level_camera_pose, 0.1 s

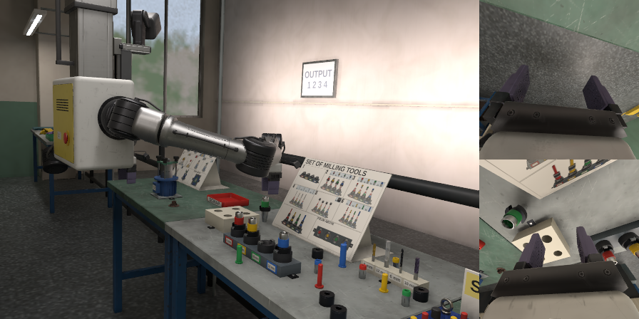R 125 302 1485, 1 100 0, 29 -1 -96, 56. L -489 339 1782, 0 100 0, 59 0 -81, 94. Base. Camera 458, 0 13 99, 100 -4 0
R531576621501600500529499404056 L378585695500600500559500419094 B500500500

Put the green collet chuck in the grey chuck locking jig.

R531576635501600500529500404056
